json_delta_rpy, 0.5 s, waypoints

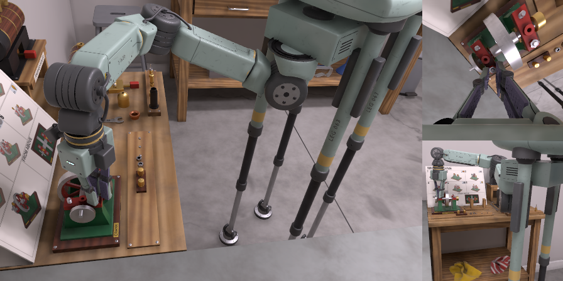R 776 -26 118, 0 0 -100, -92 -38 0, 13. Base. Camera 955 425 666, -56 -51 -65, -73 68 9

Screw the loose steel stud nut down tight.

{"arm": {"position": {"x": -1.3, "y": -0.9, "z": 0.1}, "rotation": {"roll": 0.0, "pitch": 0.0, "yaw": 15.9}, "grip": 0.23}, "base": {"forward": -0.1, "left": -0.1, "turn_left": 0.0}}
